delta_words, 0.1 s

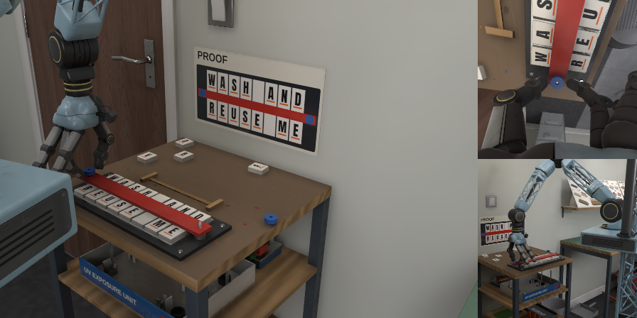R -346 465 1024, 1 100 0, -53 1 -85, 35, tips 0 -31 176, 30 125 157, 0 28 178, -30 124 157. Base. Camera 524, 1 40 92, 100 -2 0

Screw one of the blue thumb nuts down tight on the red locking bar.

R down 2 ccw 11 close 1t500500500i500499501m500500500r500500500 B500500500
